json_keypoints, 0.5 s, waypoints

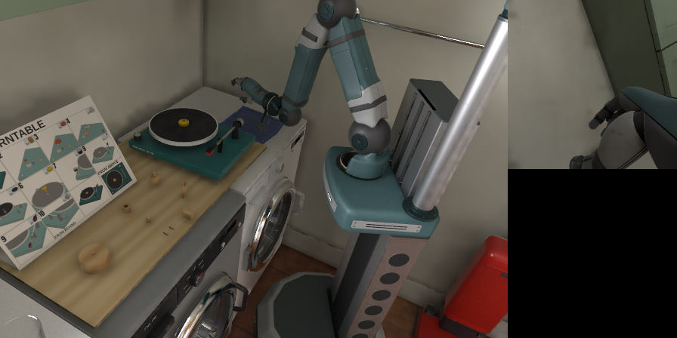R 431 -348 1082, 49 -73 -48, 55 -17 82, 29, tips 15 16 124, 15 77 125, 7 43 74. Base. Camera 427 886 1678, -5 -80 -60, -100 0 9
{"arm": {"points": [372.1, -260.6, 1139.0, 417.5, -344.0, 1061.6, 444.2, -352.3, 1101.8], "thumb": [14.6, 16.1, 124.4], "index": [14.6, 76.8, 125.1], "middle": [6.5, 43.3, 74.5]}, "base": [0.0, 0.0, 0.000]}

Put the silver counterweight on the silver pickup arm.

{"done": true}
